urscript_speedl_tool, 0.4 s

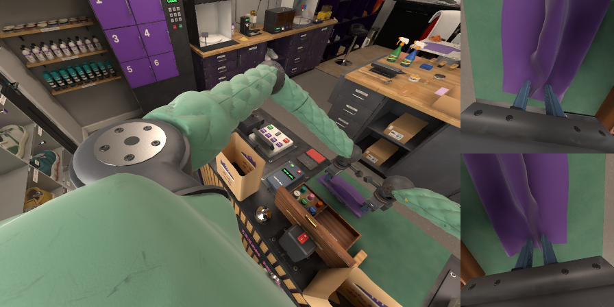R 635 791 313, 0 100 1, 86 0 51, 18. L 528 792 481, 0 100 0, -86 0 -52, 29. Base. Head 55 50. Camera 1695, -1 77 64, 100 1 0

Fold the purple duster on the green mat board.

speedl(in_tool([0.001, 0.016, -0.001, 0.00, 0.00, 0.00]), a=5) # right
rq_move(184) # right
speedl(in_tool([0.001, -0.014, 0.000, 0.00, 0.00, 0.00]), a=5) # left
rq_move(159) # left
set_base([0.000, 0.000, 0.000])
set_head([0.00, 0.00])
